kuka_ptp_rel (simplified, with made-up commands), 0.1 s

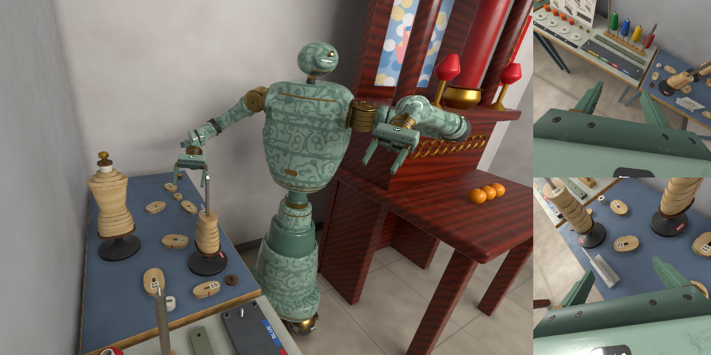R joints -6 55 -1 121 70 -61 17, 446 -327 980, 65 31 -70, 43 -90 -1, 102. L joints 83 91 -61 130 99 -69 48, 451 351 1238, 73 -21 -65, -26 -96 1, 67. Torso joints 406. Base. Camera 1206 361 1485, -83 -37 -42, -44 89 8

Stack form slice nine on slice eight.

R: PTP_REL {A1 -6.12, A2 -1.60, A3 4.82, A4 0.42, A5 -1.92, A6 2.09, A7 -0.34}
